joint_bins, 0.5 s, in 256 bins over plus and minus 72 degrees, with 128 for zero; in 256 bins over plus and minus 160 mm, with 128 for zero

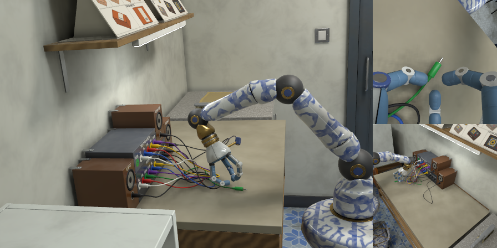R joints -6 33 -1 81 14 96 -98, 453 98 31, -51 18 -84, -11 95 28, 24, tips 0 -20 133, 18 10 133, -17 10 133. Torso joints 380. Base. Camera 84 1413 687, 35 -89 -30, -93 -34 -8

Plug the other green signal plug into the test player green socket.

128 129 129 135 128 120 127 44 128 128 128 128 128 128 128 128 128 128 128 128 128
